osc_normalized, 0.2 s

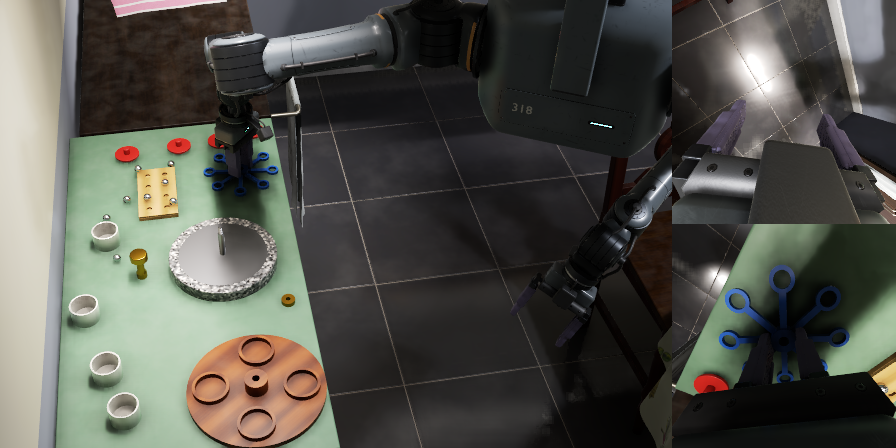R 21 -655 883, 0 0 -100, 98 -22 0, 30. L 161 34 789, 26 -38 -89, -15 -92 35, 94. Base. Camera 1464 86 2193, -69 -25 -68, -34 94 0

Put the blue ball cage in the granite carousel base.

[0.000, 0.000, 0.034, 0.000, 0.000, 0.000, 0.51, 0.000, 0.000, 0.000, 0.000, 0.000, 0.000, -1.00, 0.000, 0.000, 0.000]
